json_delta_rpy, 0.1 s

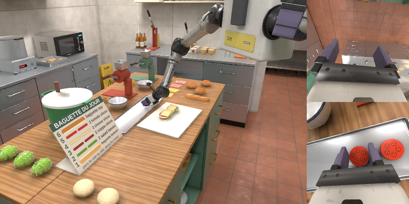R 358 -595 26, 52 -61 -60, -76 -65 0, 52. L 374 503 663, 13 -9 -99, -78 -63 -5, 94. Base. Camera 815 902 732, -30 -86 -41, -94 33 -1

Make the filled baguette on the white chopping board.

{"right": {"position": {"x": -0.3, "y": 0.0, "z": 4.4}}}
